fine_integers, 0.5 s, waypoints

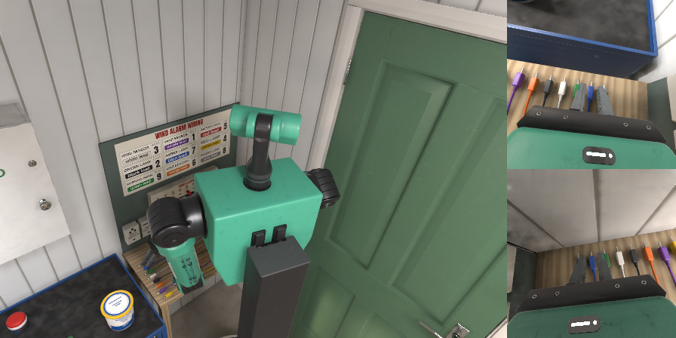R 673 -255 48, 21 -64 -74, -94 -33 2, 22. L 468 315 46, -22 63 -74, 94 33 0, 22. Base. Camera -586 339 1342, 72 -36 -59, -39 -92 9
67320,-25520,4756,21149,-14883,8032,2170,46796,31517,4551,-14351,-20309,-5561,2159,0,0,0

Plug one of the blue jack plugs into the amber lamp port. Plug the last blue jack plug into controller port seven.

67457,-25217,1685,21216,-14885,8017,2170,46900,31466,1658,-14291,-20367,-5547,2160,4,1,-1
